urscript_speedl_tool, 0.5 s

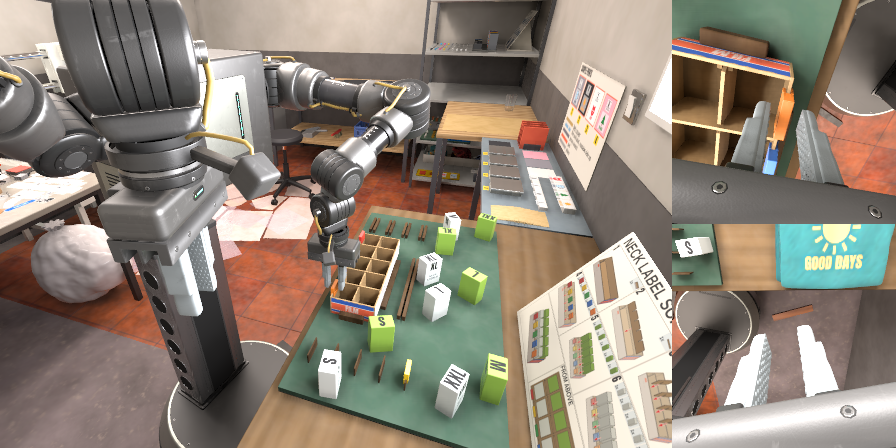R -138 235 270, 0 100 0, -11 0 -99, 24. L -9 565 675, 1 100 0, -94 0 33, 24. Base. Camera 648, -1 51 86, 100 1 0

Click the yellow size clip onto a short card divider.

speedl(in_tool([-0.046, -0.061, 0.210, 0.00, 0.00, -0.94]), a=5) # right
rq_move(199) # right
speedl(in_tool([0.043, -0.055, -0.149, 0.00, 0.00, -0.18]), a=5) # left
rq_move(199) # left
set_base([0.000, 0.000, 0.000])
